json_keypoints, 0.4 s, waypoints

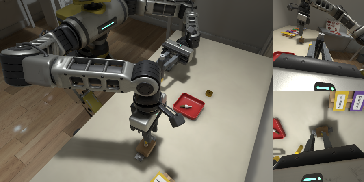R 518 -288 73, 9 3 -100, 10 -100 -2, 27. L 412 -57 122, -8 -100 0, -100 8 0, 21. Base. Camera 667 -557 570, -41 55 -73, 81 59 -1
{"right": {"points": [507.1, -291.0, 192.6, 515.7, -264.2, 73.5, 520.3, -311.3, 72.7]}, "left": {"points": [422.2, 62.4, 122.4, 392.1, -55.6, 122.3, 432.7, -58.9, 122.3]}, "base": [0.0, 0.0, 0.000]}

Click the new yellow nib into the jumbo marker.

{"right": {"points": [513.4, -299.4, 193.2, 515.3, -276.2, 73.2, 513.6, -323.5, 73.3]}, "left": {"points": [422.4, 62.4, 123.2, 401.7, -56.3, 122.4, 422.7, -58.1, 122.4]}, "base": [0.2, 0.0, -0.001]}
